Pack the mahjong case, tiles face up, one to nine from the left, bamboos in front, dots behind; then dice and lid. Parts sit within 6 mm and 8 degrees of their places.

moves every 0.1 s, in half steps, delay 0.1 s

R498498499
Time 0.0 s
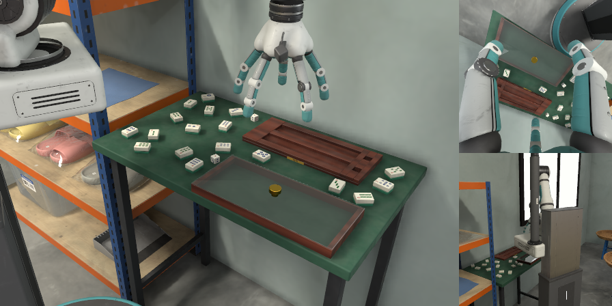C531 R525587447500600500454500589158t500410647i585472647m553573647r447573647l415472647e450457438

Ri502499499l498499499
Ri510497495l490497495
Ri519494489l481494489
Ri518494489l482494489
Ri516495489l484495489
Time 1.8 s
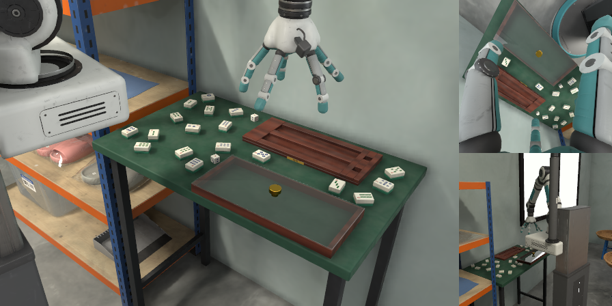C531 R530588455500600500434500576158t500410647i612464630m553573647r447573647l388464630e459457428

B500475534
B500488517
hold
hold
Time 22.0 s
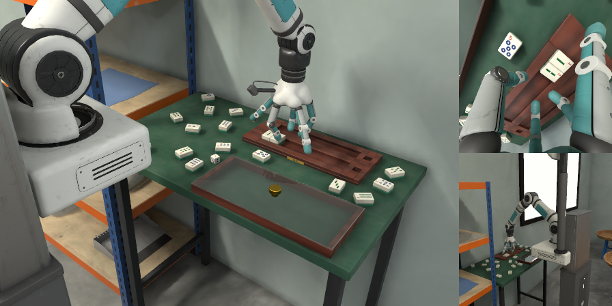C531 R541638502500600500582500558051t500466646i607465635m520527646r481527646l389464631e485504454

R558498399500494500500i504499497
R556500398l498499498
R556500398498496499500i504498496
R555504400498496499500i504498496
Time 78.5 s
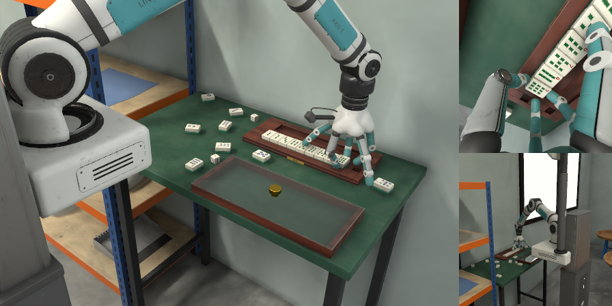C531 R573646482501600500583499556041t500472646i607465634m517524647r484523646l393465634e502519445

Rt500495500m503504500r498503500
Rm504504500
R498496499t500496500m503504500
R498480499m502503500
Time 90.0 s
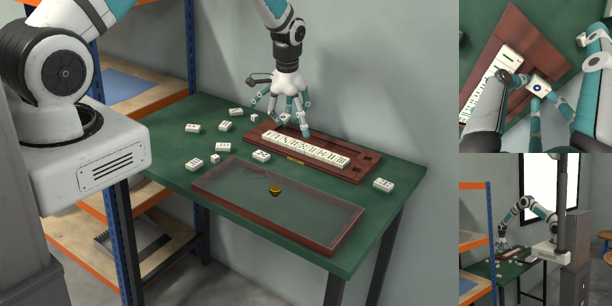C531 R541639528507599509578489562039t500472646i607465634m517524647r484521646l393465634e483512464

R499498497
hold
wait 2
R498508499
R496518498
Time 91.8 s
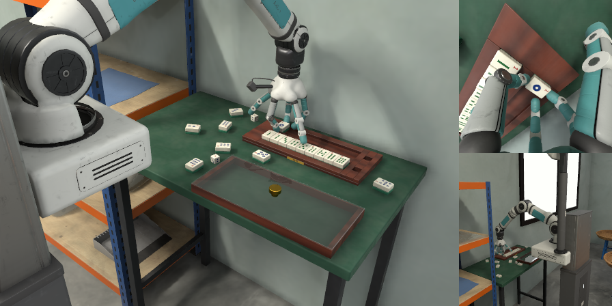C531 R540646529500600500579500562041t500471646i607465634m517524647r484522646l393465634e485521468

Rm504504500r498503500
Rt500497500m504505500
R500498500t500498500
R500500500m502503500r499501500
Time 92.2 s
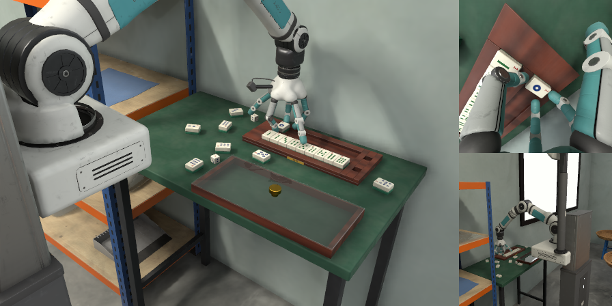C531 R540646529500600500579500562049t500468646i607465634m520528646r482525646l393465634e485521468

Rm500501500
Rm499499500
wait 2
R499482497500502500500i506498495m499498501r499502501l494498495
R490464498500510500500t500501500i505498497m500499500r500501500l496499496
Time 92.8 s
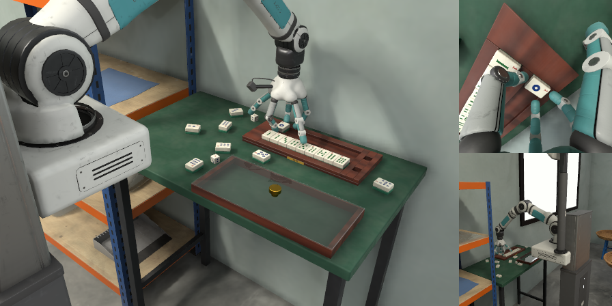C531 R540646529500600500579500562051t500467646i607465634m520528646r481526646l393465634e485521468

R455454498500530500500t500500501i505498496m500499500r499501500l495499496
R414460497500548500500
R385472498500556500500
R377486496500556500500
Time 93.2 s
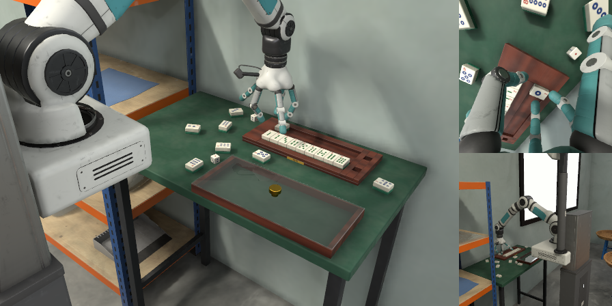C531 R528637529501600500592499540051t500467647i613463629m520527646r480527646l387464629e479512467

R375496495499554502500
R377498496499552502500
R377500496501552503500
R377502496502554501500
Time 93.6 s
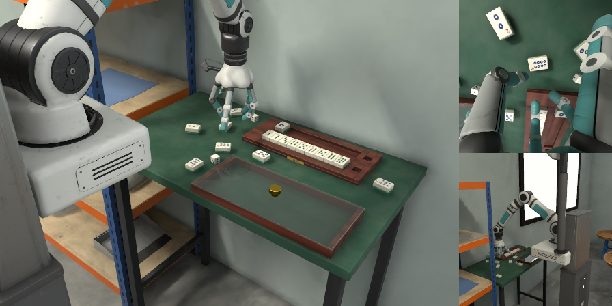C531 R501637529501600500600499501051t500467647i613463629m520527646r480527646l387464629e467502467

R380508495500556500500
R391516496499554502500
R425524496501542503500
R462526496501530503500
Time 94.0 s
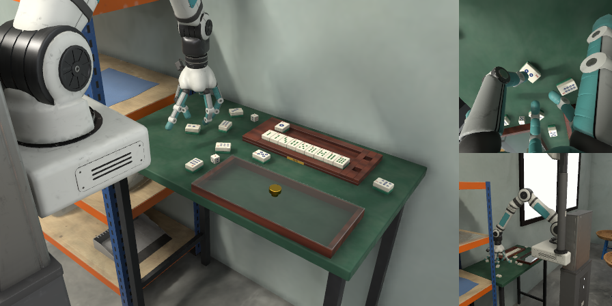C531 R477640528501600500593499463051t500466647i613463629m520527646r480527646l387464629e455497468

R486516496499516502500
hold
hold
hold
hold
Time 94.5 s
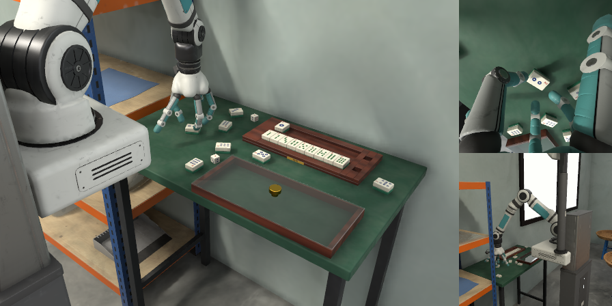C531 R474643528500600500589500454051t500467647i613463629m520527646r480527646l387464629e453498470

R501510498
R498522499
R499526497
R501520498t500503499m499499500r501499500
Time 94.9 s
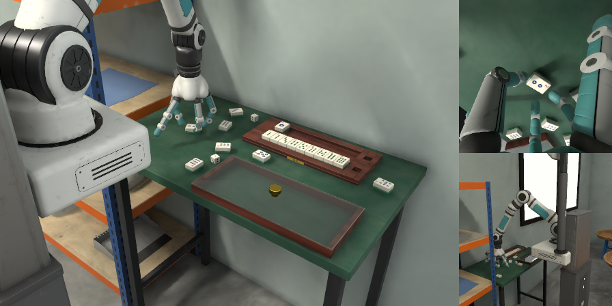C531 R474646528500600499589500454051t500466647i613463629m520527646r480527646l387464629e454500472

R501510498t500506499m497496500r503497500
hold
Rt500504500m497496500r503497500
Rt500499500m499500500r500499500
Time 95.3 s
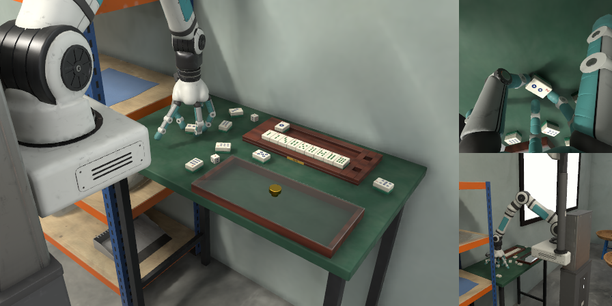C531 R474648528500600499589500454043t500472646i613463629m518524647r482525646l387464629e454502473

Rt500501500i499501501m499499500r500499500l502500501
R501496498i498501502r500499500l503500502
R501482498l504501503
R506464496503494499500i498501502l503501503
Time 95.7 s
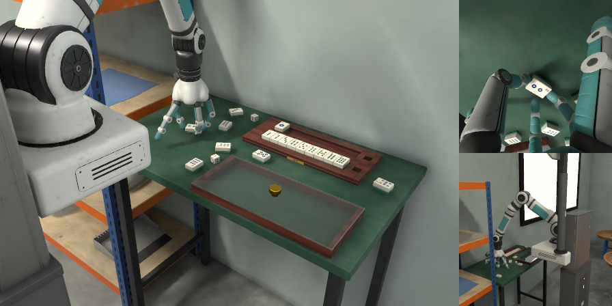C531 R474648528500600499589500454041t500472646i611464631m517524647r483523646l389464631e454502473

R533446495503480499500t500502500m499498499r501499500
R565440491503464497500i499500501l502501502
R595452492503456497500
R610472489502456496500t500502499m498498499
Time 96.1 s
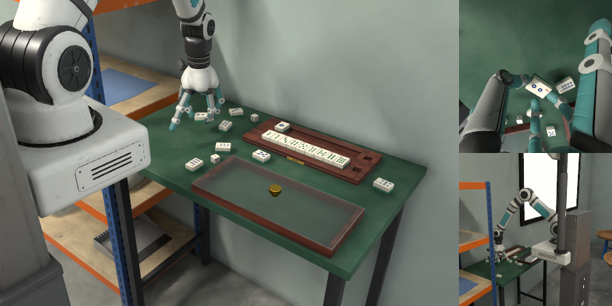C531 R483637528501600502596499471040t500473647i610464632m517524647r484522646l392465633e456496467

R615486492502456495500
R616492490502456495500
R618496491502458495500
R618496491503458493500
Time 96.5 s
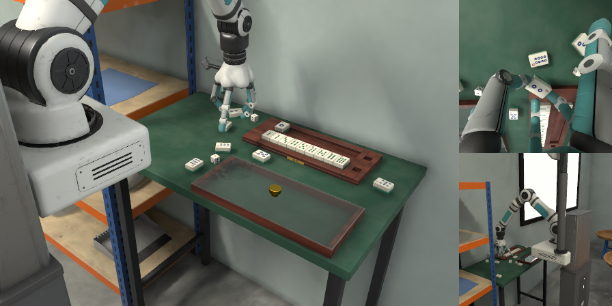C531 R508634526503600504600497503039t500473646i610464632m516524647r484522646l393465634e466498464

R616500490503458493500
R616502490501456492500
R611506490501454492500
R602512492501456492500m500497500
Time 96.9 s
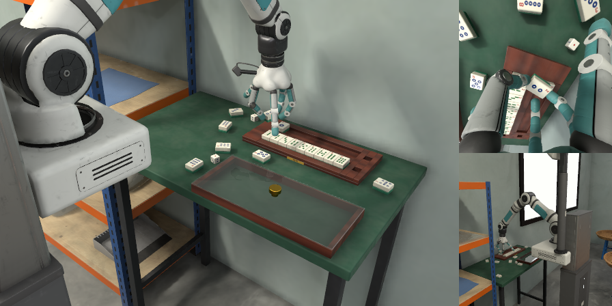C531 R533635525506600507594492534039t500473646i610464632m516524647r484522646l393465634e477505462

R570518494501466494500
R536522494500476496500
R512512497502488496500
hold
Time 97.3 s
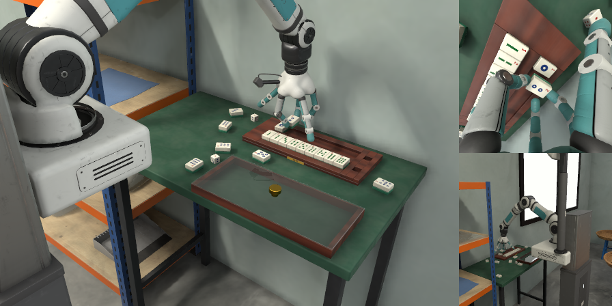C531 R546639524507599509583489555040t500473646i610464632m517524647r484522646l393465634e485512462

hold
hold
R498510499
R496520498499498497500m498497499
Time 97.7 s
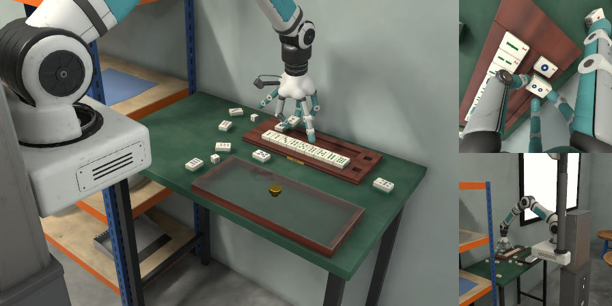C531 R546639524508599510583488555040t500473646i610464632m517524647r484522646l393465634e485513462

R497522497
R497514497
R498508495
R496502494
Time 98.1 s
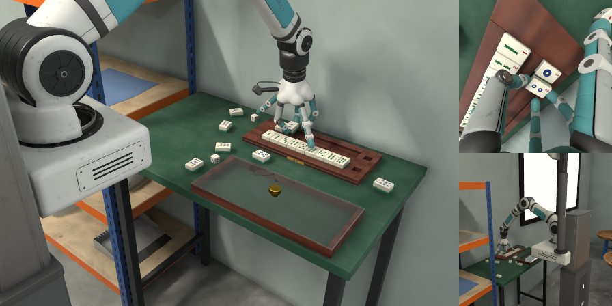C531 R546644524509599509582488556039t500473646i610464632m517524647r484522646l393465634e486515463

R497502497496500505500
R499504502492500508500m499498499
R500508504490500509500t500501500m500499500
R500504504490500507500t500499500m501500500
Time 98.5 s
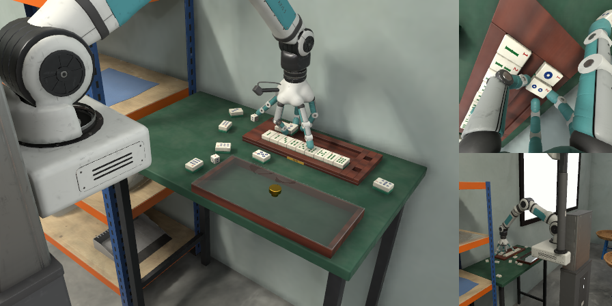C531 R546645524505600505582493556039t500473646i610464632m517524647r484522646l393465634e486517464

R499500502494500504500r499501500
Rt500498500m501501500
Rt500498500r499502500
Rt500496500m502503500r498503500
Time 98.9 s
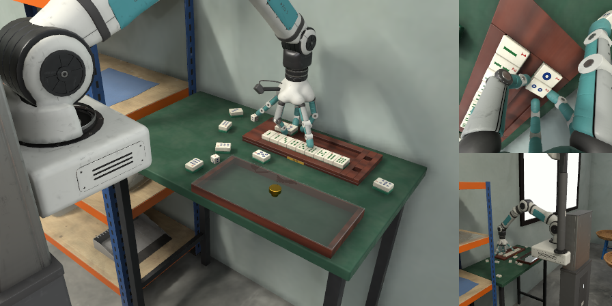C531 R545645524502600501583497556042t500472646i610464632m518525648r483523646l393465634e487520466

Rt500493500i501500499m503504499r497504500l498499499
Rt500493500i502499498m503504499l497499497
Rm501501499l496499497
R498490499500502500500t500497501i503499497l497499497
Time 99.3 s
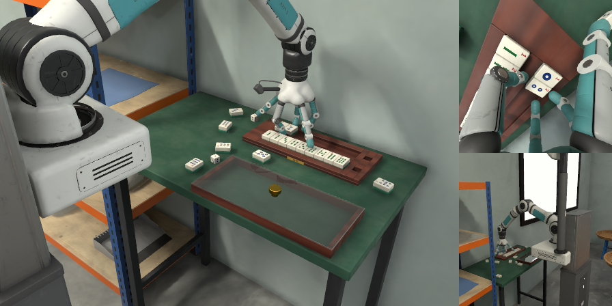C531 R545646524503600501583497556052t500466646i610464632m520528647r481527646l391465632e487520466

R498474499500504500500l497499498
R481462513502512501500t500501500i503499497
R451462537501528503500t500502500m500499500
R426470559499538502500t500502500
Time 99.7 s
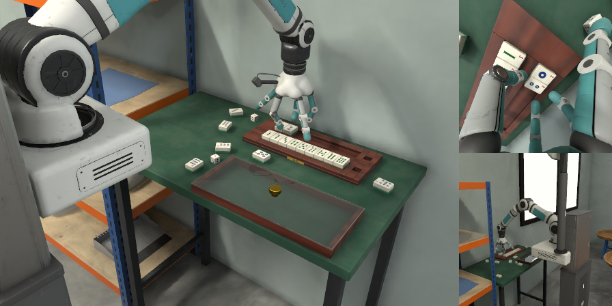C531 R543640527502600502586497550053t500464647i610464631m520528646r480527646l387464629e486518465

R413484569499540502500
R408492571499538502500t500501500
R408498571501538503500
R410502570501538503500
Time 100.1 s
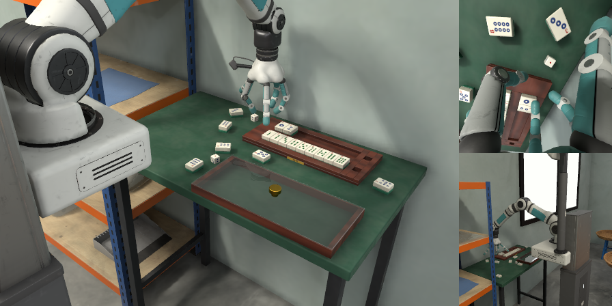C531 R524637542501600500597499523051t500466647i611464631m520527646r480527646l387464629e477516472

R414510567501540503500
R431518553499534502500
R458524532500526500500
R482518512502514501500
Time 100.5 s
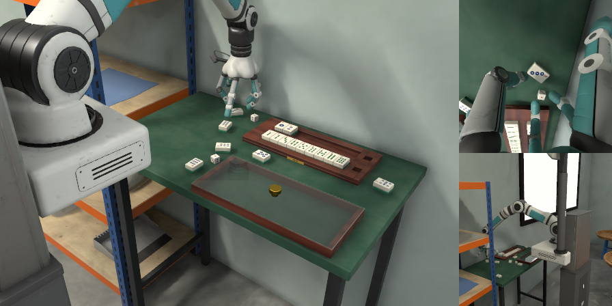C531 R508641555500600499600500497051t500466647i611464631m520527646r480527646l387464629e469520479

R495508502502506501500
hold
R499498497
hold
R499504497
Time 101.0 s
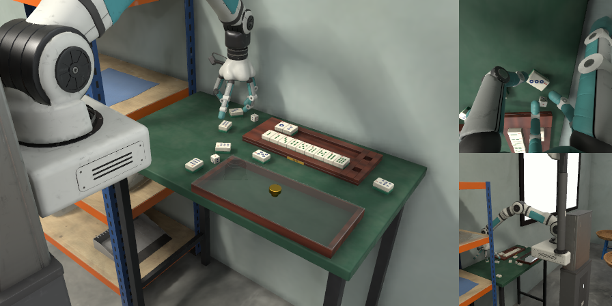C531 R506643556500600500600500492051t500466647i611464631m520527646r480527646l387464629e468522481

R501516498
R501524498
R499522497
R499514497
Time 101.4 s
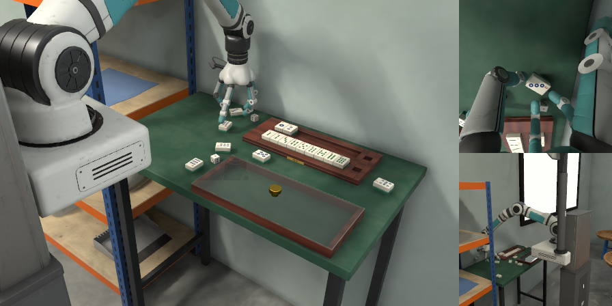C531 R506647556500600500600500492051t500466647i611464631m520527646r480527646l387464629e468524481

hold
hold
Rt500502500i502500498m499499500r501499500
Rt500505500m497497500r503497500
Rt500505500m497497500
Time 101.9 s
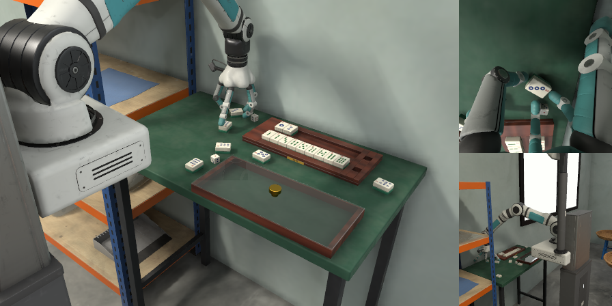C531 R506648556500600500600500492051t500467647i611464631m520527646r480527646l387464629e468525482

Rt500505500m497496500r503496500
Rt500501500m500499500r500499500
Rt500502500i501499498m499499500r500499500l502500502
Rt500502499i501500499m499499499r501499499l503501503
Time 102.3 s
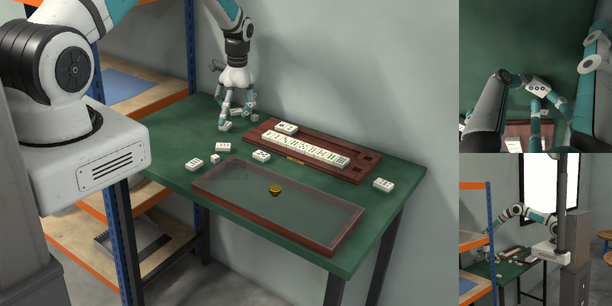C531 R506648556500600500600500492042t500472647i610464632m517524647r483523646l387464629e468525482

R502482496i501500499
R505464493502496501500i501499499r501499500
R525446478503486499500m500498500
R548440460503474497500i502499498
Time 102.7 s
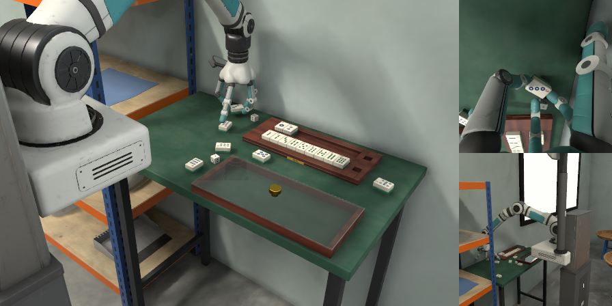C531 R507644555500600501600500495040t500473646i608465634m517524646r484523646l390464632e468523481

R570452441504468495500
R581472431504468495500m499498499
R589488426504468495500
R589496426502468495500
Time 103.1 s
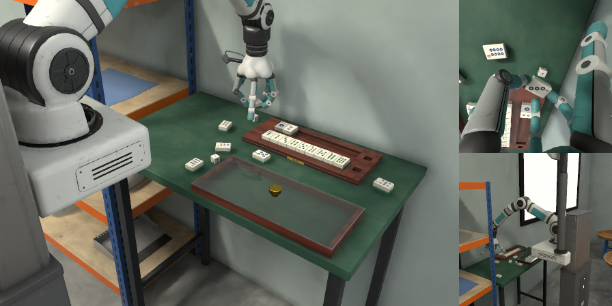C531 R522635543503600504598497518040t500473646i608465634m517524647r484522646l390464632e473513473

R589498426502468495500
R587500427502468495500
R586504429503468493500
R577510433501468492500
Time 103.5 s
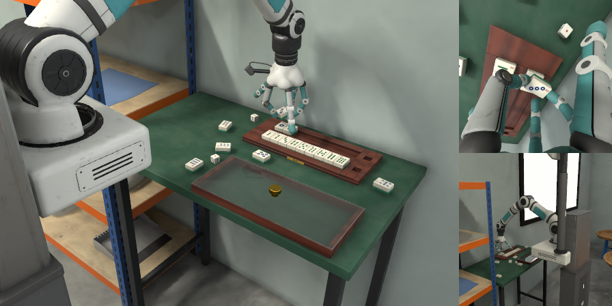C531 R541636528505600507591492540040t500473646i607465634m517524646r484522646l390464632e482511464

R553516453501474494500
R528518475502482496500
R510512491
hold
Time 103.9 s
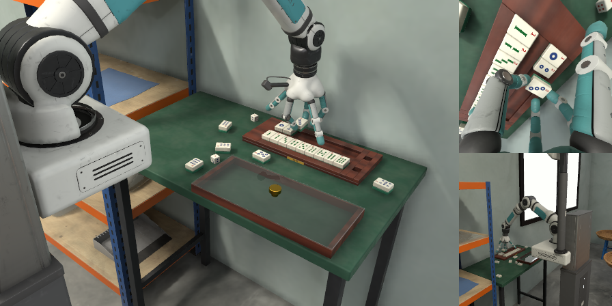C531 R552639520507599510583489555040t500473646i607465634m517524646r484522646l390464632e488513460

hold
hold
hold
R496508498499500497500
R496518498
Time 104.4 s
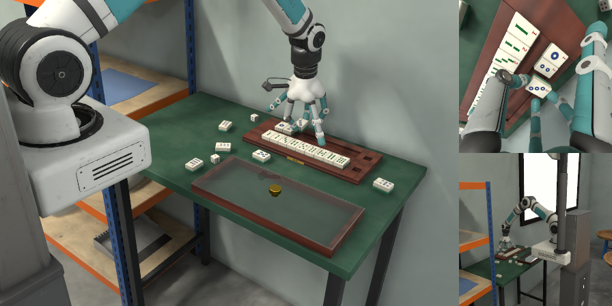C531 R552640520508599510583488555040t500473646i607465634m517524646r484522646l390464632e488513460

R496522498498502499500
R499516497
R495510496500500500500
R496502494
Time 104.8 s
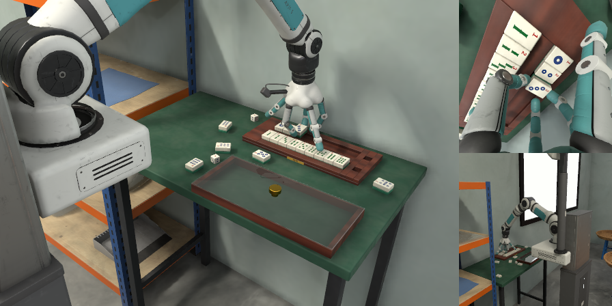C531 R551644520508599508583488554040t500473646i607465634m517524646r484522646l390464632e488516461

R499502497497500503500
R502504501490500507500t500501500i502500499m499499500
R500506504487500510500i501500500
R498504505490500509500t500499500m501500500
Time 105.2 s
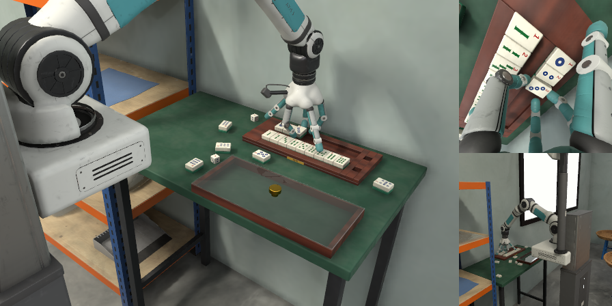C531 R551645520505600504583493555040t500473646i608465634m517524647r484522646l390464632e489518462

Rm501500500r499501500
R498500499t500498500m501501500
Rt500498500r499502500
Rt500496500m502503499r498503500
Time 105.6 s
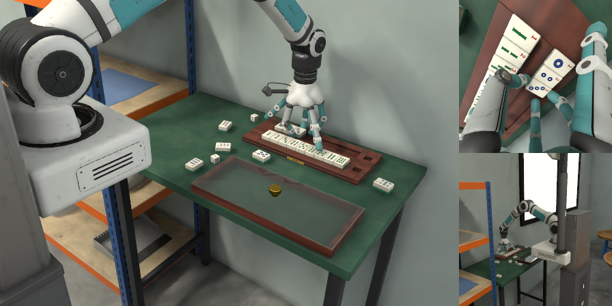C531 R551646520502600501583498555042t500472646i607465635m518525647r483523646l390464632e490521464

Rt500494500r498503500
Rm501502500
R499490497500498500500t500496501m500500501
R499476497500494500500t500497501
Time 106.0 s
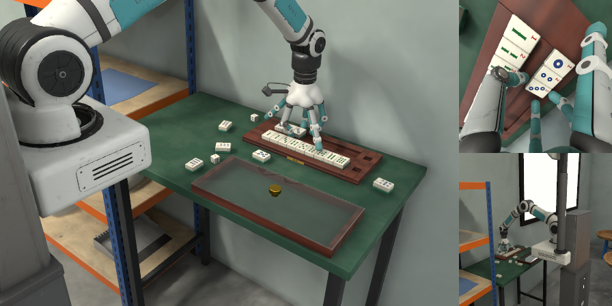C531 R551646520502600501583498555049t500467646i607465635m520527646r481526646l390464632e490521464

R483462499500474500500t500499501i502499498r499501500l499500499
R455456502498446499500i504499496l498499498
R424460504498424499500t500501500
R399468501497416501500l497499497
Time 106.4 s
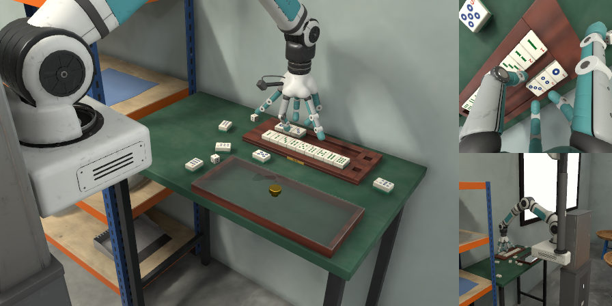C531 R544638521503600501565498576051t500466647i607465634m519527647r481527646l390464632e486515463

R383478503497414501500i507498494m501500500
R378486503497416501500l497499497
R378492503499420502500
R378494503499422502500i502499497
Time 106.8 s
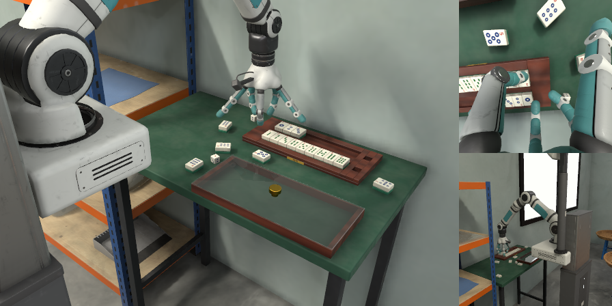C531 R520634522502600500508499600051t500466647i611464631m520527647r481527646l389464631e474503463

R377496503497424501500
R377496503497424501500i501499498
R378498503499424502500i504499496
R378498503499424502500i504499496
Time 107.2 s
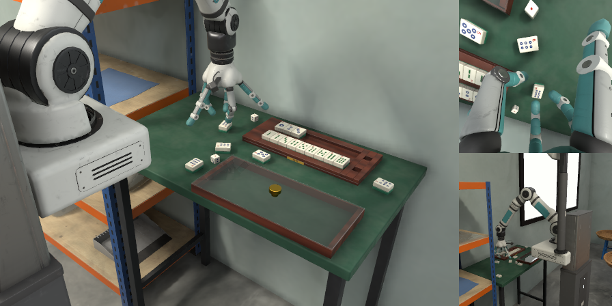C531 R493634523502600500453501588051t500466647i609465632m520527647r481527646l389464631e462495463

R378498503499426502500
R377498503499424502500
R377500503499424502500
R377504503499422502500
